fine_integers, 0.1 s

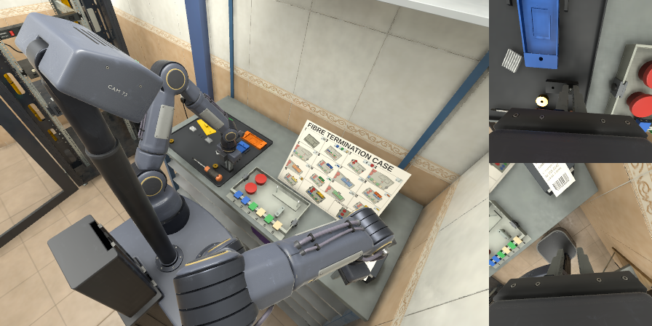R 242 -400 251, 0 0 -100, -50 -86 0, 26. L 416 177 31, -1 0 -100, 2 -100 0, 7. Base. Camera -74 -364 902, 48 44 -76, 69 -72 2
24156,-39961,25071,30327,-8171,22,2581,41607,17742,3099,-31396,-355,91,746,0,0,0

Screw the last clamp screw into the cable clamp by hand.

24176,-39960,25071,30322,-8170,24,2581,41611,17709,5737,-31396,-357,86,0,3,0,5
